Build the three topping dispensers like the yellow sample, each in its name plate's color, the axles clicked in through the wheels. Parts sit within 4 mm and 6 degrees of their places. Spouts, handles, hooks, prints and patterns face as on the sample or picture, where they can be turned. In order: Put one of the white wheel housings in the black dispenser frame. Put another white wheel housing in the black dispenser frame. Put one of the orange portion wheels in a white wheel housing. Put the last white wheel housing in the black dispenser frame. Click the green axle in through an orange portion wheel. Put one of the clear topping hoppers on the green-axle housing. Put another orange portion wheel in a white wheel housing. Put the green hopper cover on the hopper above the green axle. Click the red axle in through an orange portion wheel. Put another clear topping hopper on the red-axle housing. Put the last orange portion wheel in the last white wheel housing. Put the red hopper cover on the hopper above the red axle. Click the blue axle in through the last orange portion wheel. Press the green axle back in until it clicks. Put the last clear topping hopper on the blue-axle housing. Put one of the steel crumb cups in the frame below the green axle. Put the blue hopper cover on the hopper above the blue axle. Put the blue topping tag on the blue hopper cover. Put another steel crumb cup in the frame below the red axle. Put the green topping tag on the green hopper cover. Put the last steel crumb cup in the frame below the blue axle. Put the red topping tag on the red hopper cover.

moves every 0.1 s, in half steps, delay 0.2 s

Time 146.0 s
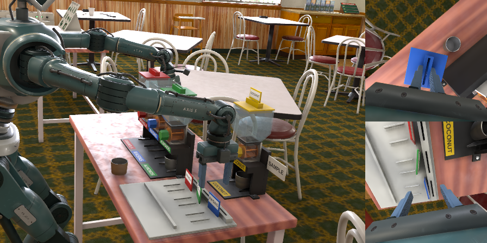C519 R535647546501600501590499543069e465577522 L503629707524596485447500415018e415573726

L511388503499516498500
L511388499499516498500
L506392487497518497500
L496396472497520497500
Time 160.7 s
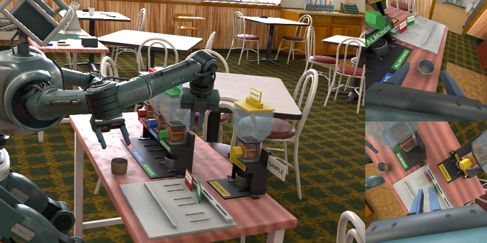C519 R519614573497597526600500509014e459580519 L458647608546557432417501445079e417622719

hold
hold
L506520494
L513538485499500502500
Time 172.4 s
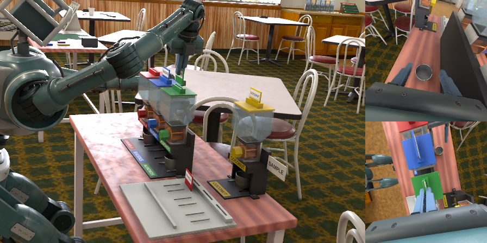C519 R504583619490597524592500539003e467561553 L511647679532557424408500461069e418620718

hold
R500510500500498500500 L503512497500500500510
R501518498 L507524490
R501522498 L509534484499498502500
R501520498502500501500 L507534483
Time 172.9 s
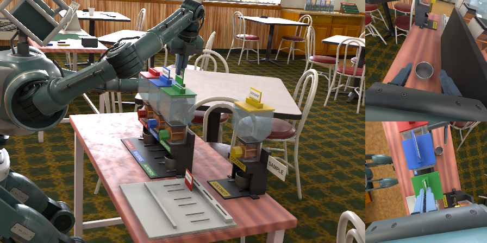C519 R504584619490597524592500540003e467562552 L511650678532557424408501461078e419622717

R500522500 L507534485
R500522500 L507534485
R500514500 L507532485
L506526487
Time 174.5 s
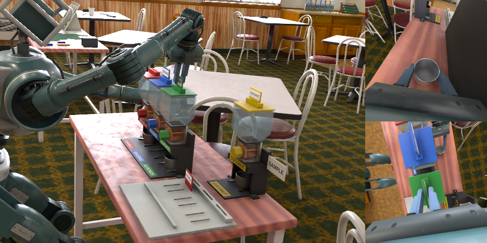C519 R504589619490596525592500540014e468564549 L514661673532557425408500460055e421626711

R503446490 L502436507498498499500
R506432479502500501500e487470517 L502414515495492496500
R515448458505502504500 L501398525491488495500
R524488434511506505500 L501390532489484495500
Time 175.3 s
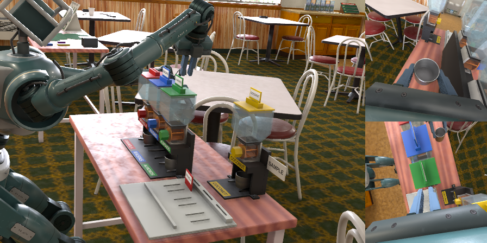C519 R511583601487593535594500535014e466567541 L514626682546549426415500447055e416615723

R516594455510504503500e491554439 L503388539490482493500
R514600460507504504500e491554447 L503386539490482491500
R512602468506504502500e491550455 L500388535492480491500
R510604474506502502500e492546464 L493388529492478493500
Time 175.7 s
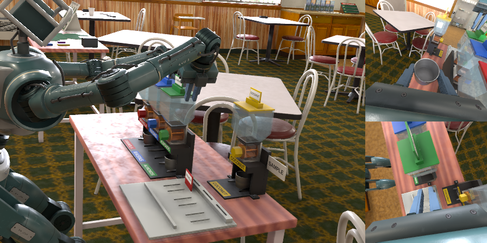C519 R514602591486590542595500532014e464578528 L515602689558541430423500437055e413607728

R509606476504502501500e492544470 L476400510495474496500
R509606478504502501500e491540474 L453420484500470500500
R509604478504502501500 L432444456505468504500
R507600477504502501500 L420470438506468508500
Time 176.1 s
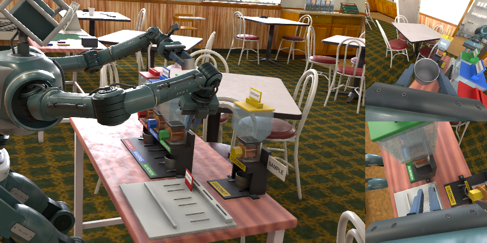C519 R516624586485588545595500531014e462587521 L510582692572537441436500423055e406599734

R506590481504502501500 L419490429505470512500
R507570485 L418502427504472514500
R505544491 L416506424506474514500
R501518496 L418510425506474514500
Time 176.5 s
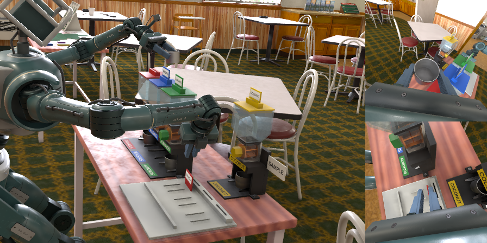C519 R518644582485587548595501530014e461594518 L491578676581545463458501409055e396589740

R500504500 L418514425504474516500
R500500500 L419516423503474518500
L421518424504474516500e529436459
L423524424502472515500e535432446
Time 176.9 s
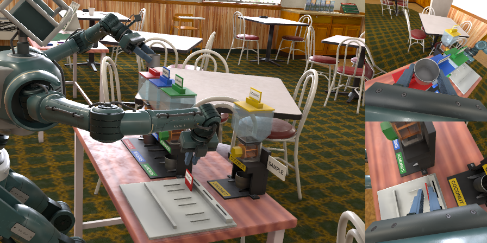C519 R518645581485587548596500530014e461595518 L474581661581555480476501403055e398579736

L435542430500472513500e541444439
L452568437500470513500
L476592449500470508500
L495604463499472504500
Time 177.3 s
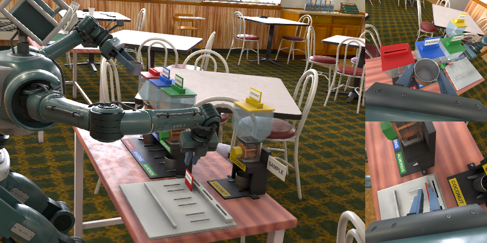C519 R518645581485587548596500530014e461595518 L461592647579561498497501400055e407567724

L511608476500474500500
L522610484501478498500
L527610487499480498500e548540452
L530610492499480496500
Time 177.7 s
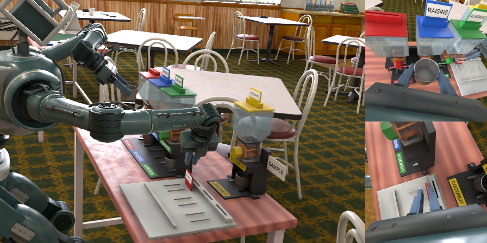C519 R518645581485587548596500530014e461595518 L464611642578561511513501401055e419572711

L531606495501480496500
L533608495501482496500
L533608495501482496500
L533606495501482496500e528562448
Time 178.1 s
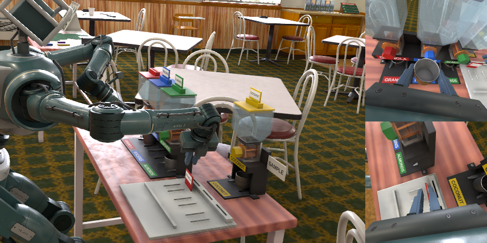C519 R518645581485587548596500530014e461595518 L472637640578559523529500404055e428583701

Re498496499 L528592496501484496500
L522572496501488498500
L513544498501492498500
L504520499
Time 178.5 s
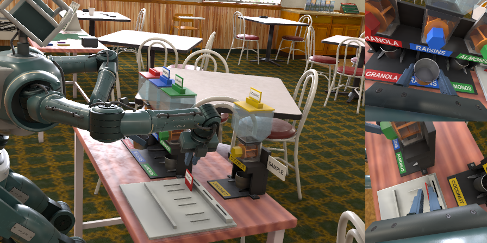C519 R518645581485587548596500529014e461594518 L477654639576557531538500408055e433595692

L500504500
hold
hold
R500516500502498501506 L519500508
R499534502 L537502515498498501500
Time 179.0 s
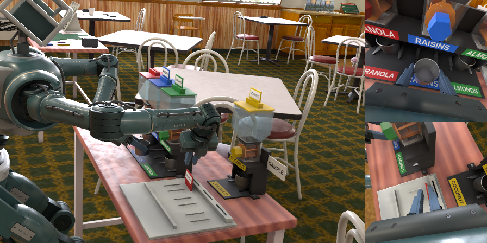C519 R518645581485587548596500530014e461594518 L477657639576556533540500408055e433597690

R499544502500498500500 L550502521
R499544502 L551502524
R500540500500498500500 L549502523
R500536500 L544506520
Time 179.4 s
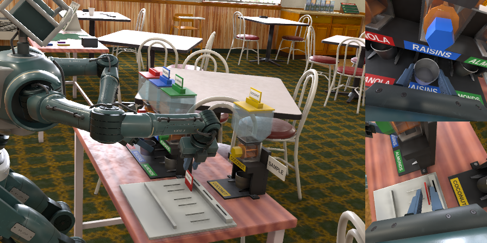C519 R518652582484586548595500531020e462597518 L485657643575557533541499409055e433597693

R500522500 L533510514
L522512511
L511508505
hold
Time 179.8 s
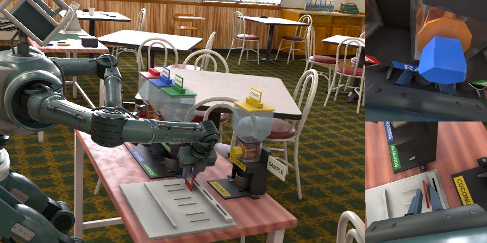C519 R517658582484586548595500532020e462598519 L494659646575557533540499409055e432598694

hold
hold
R500500500500500500480 L500500500500500500514
hold
hold
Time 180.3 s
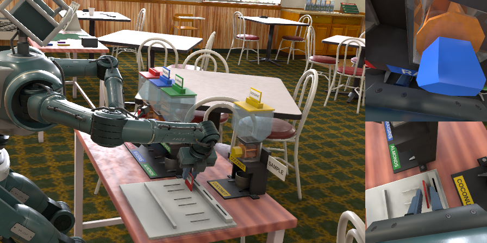C519 R517658582484586548595500532020e462598519 L494659647575557533540499409055e432598694

hold
hold
hold
R500488500 L489498495
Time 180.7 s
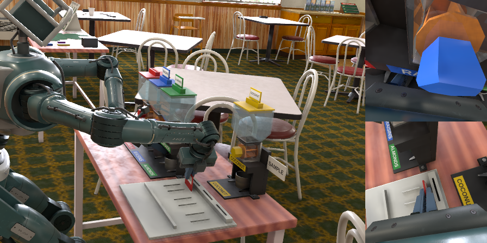C519 R517658582484586548595500532003e462598519 L494659647575557533540499409069e432598694

R500468500 L469494486
R493442502 L447488476e502488492
R481424509 L430484468e503486484
R466412515e486478485 L420476474
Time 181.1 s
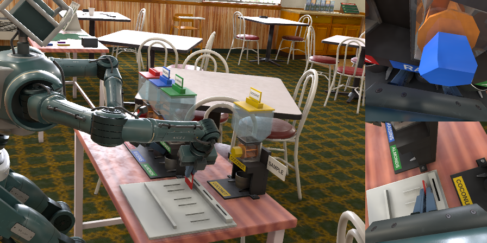C519 R517654582484586548595500532003e461596518 L490658645575557533540499409069e433597694

R454412520e484476485 L418466488499500502500
R446406526 L427446513499500502500e490440514
R441412528500498500500 L437436542499498504500e478430539
R444412527 L448426560499498504500e466436565
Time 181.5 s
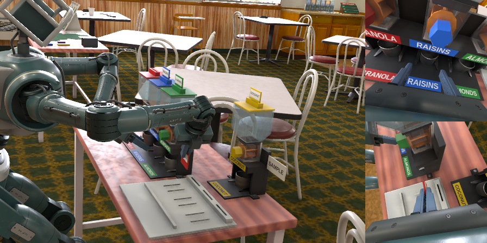C519 R510636585484586548595500531003e457591514 L474652641575558532540499408069e432591693

R442410526499498502500 L451422567499498504500e456442577
R442410526 L455424572499500504500
R441410528501498502500 L457426579499500504500
R441410528 L463436587498498506500
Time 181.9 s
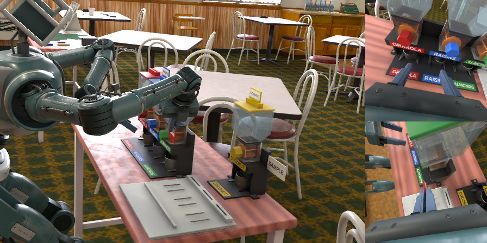C519 R498617591483587547595500532003e455587513 L463637653574559532540499408069e423578708

R444412527500498500500 L471448596
R446412534500498500500e505462518 L477460604499500504500
R449418549e510452530 L483472610498500506500
R457430566500498500500e516450543 L489480612
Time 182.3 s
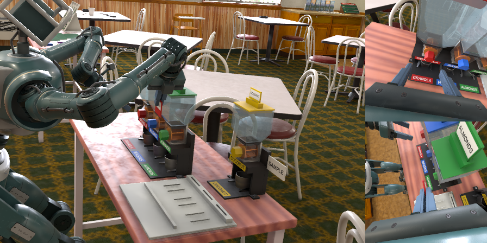C519 R485596598483586547594501533003e456581516 L455624674572562531540499408069e404574730

R467444582500498500500e524450558 L493488613498498506500
R479458596e527452569 L497494614
R487470605502498501500e529454578 L498498616499500504500
R494482609502496501500e527460583 L501500615499500504500
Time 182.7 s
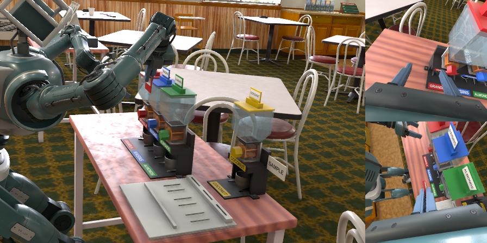C519 R478584611482587547594501534003e460570527 L453621695569565531541500409069e377580746

R500490609e524466587 L501500613498500506500
R504496610500498500500 L501502613498500506500
R506498611 L499500613499500504500
R506498611501498498500 L500504598499500504500
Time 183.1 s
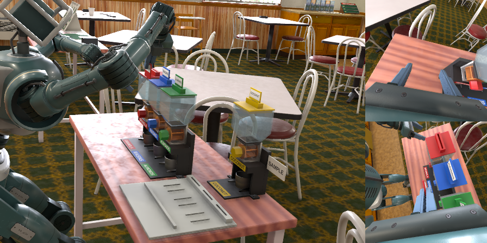C519 R477581637481587546593501536003e466562546 L453621722567568530541500409069e356588750

R507500609502498499500e505484600 L501508573
R507500607e498486602 L501508544
R508500605500498500500e493494606
R506504592e490500595 L499500504
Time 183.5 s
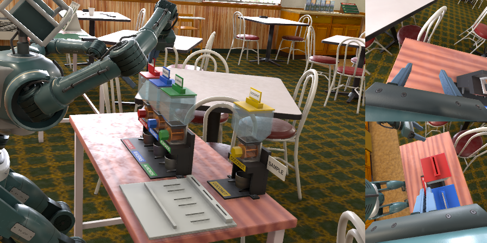C519 R478581657480587546593501538003e468559567 L453622738565570529540500409069e348592750

R504508570
R502508540502500499500
R502504515
R501500502
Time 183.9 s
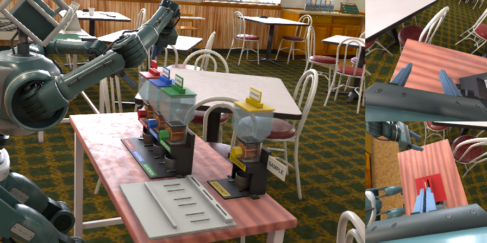C519 R479582675480587546592501539003e466560584 L453623739565570529541500409069e348593750

hold
hold
R500510500
R499518502
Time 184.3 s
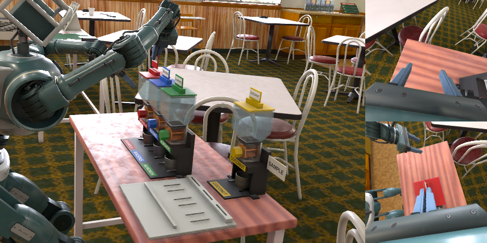C519 R480582676480586546592501539003e466560584 L453622739565570529541500409069e348593750

R499522502502498501500
R500520500
R501522498500500500500
R500522500
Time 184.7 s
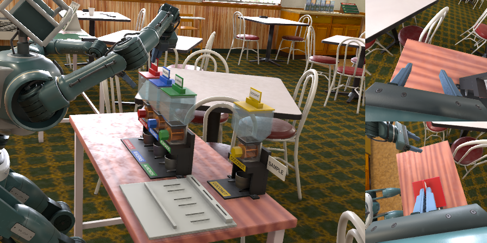C519 R479586676479586547592500540003e468562582 L453622739565570529541500409069e348593750

R500514500
hold
hold
R500502500500500500527
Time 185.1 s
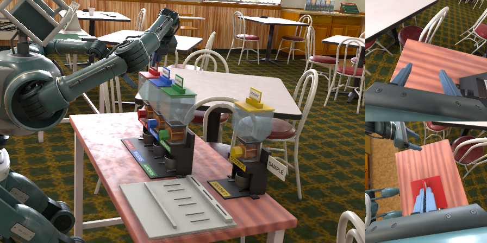C519 R479589676480586547592500539003e468563582 L453622739565570529541500409069e348593750

hold
hold
R500500500 L500500500
hold
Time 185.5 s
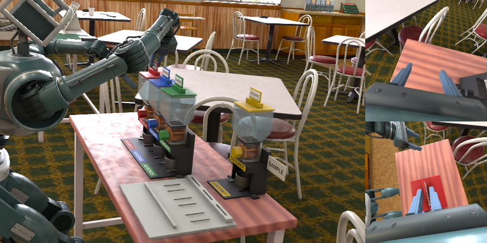C519 R479589676480586547592500539030e468563581 L453622739565570529541500409069e348593750

hold
R500496500
R502478494
R503456489e487478502
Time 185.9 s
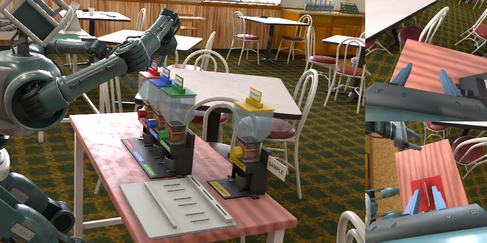C519 R479588676480586547592500539030e468563581 L453622739565570529541500409069e348593750

R499434481498502499500e479466502
R487428473495506496500
R457446464487512494500
R425472456481520494500
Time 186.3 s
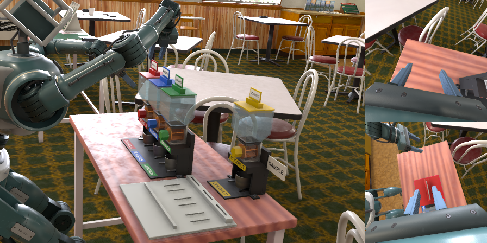C519 R479577672481587546593500538030e465557581 L453622739565570529541500409069e348592750

R408490453477526493500e463448457
R400498451475528492500e455444463
R399502453475526494500e453450475
R405504455474524496500e456458487
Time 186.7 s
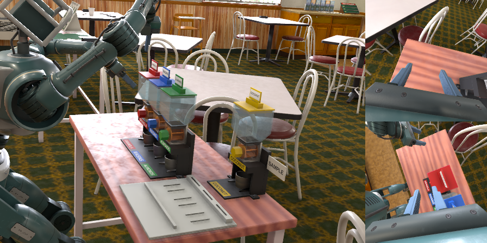C519 R461573662493594534598500521030e457547573 L453623739565570529541500409069e348593750

R422504462477520499500e462466493
R442502472484514499500
R469502486491508502500
hold
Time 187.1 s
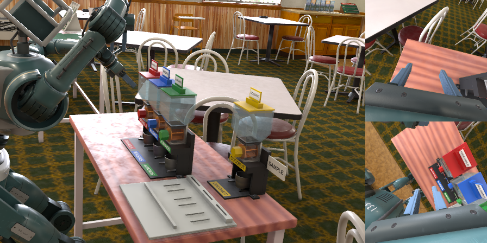C519 R445574654499598520600500507030e449539571 L453622739565570529541500409069e348592750

hold
R502500501
hold
hold
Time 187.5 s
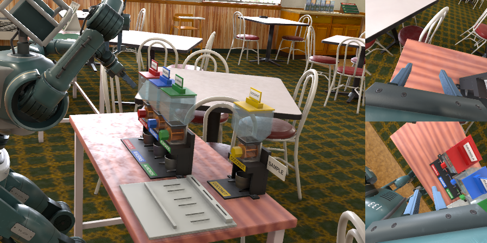C519 R443574654498598518600501505030e449539571 L453622739565570529541500409069e348593750

hold
hold
hold
hold
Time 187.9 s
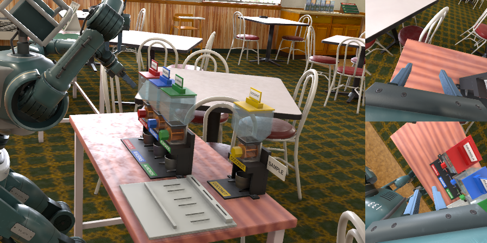C519 R443574654498598518600501505030e449539571 L453622739565570529541500409069e348593750

hold
hold
hold
hold
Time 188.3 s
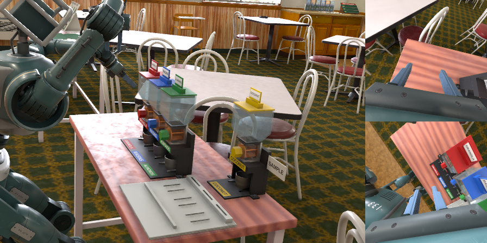C519 R443574654498598518600501505030e449539571 L453622739565570529541500409069e348593750

done
